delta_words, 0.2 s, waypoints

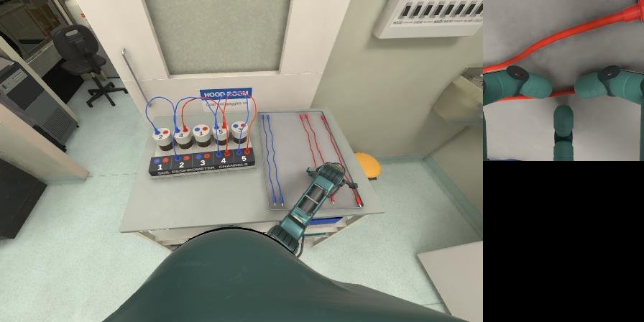R 342 698 398, 1 95 33, -88 16 -46, 24, tips 0 -20 137, 17 10 137, -18 10 137. Base. Head -8 54. Camera 1570, 0 81 58, 100 0 0

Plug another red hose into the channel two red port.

R left 3 up 13 near 2 tipnear 1 open 1t500499500i501500500m500500500 B500500500
